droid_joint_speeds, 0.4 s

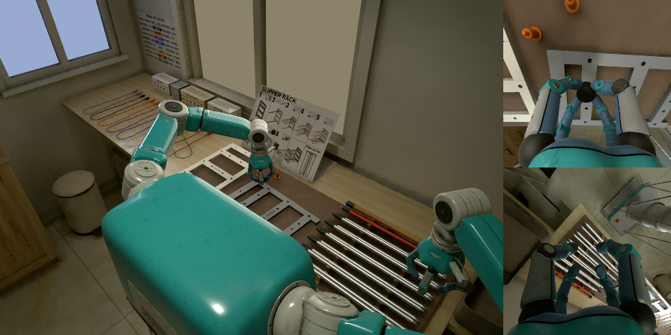R joints 55 90 -28 128 110 -104 -34, 324 -358 280, 0 0 -100, 0 100 0, 40, tips 0 -27 123, 27 0 123, 0 27 123, -27 0 123. L joints 79 61 -86 92 -89 71 0, 511 299 95, 5 -1 -100, 69 -72 4, 22, tips 0 17 122, 18 0 122, 0 -18 122, -17 0 122. Torso joints 444. Base. Camera -253 -414 946, 56 56 -61, 69 -72 -3

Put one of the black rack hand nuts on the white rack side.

[0.03, 0.00, 0.01, -0.01, 0.02, -0.02, 0.01, 0.68, 0.000, 0.000, 0.000, 0.000, 0.000, 0.000, 0.000, 0.000, 0.000, 0.000, 0.000, 0.000, -0.12, 0.68, -0.11, 0.21, 0.14, -0.17, -0.53, 0.95, 0.000, 0.000, 0.000, 0.003, 0.000, 0.000, 0.000, 0.000, 0.000, 0.000, 0.000, 0.000, -0.009, 0.000, 0.000, 0.000]
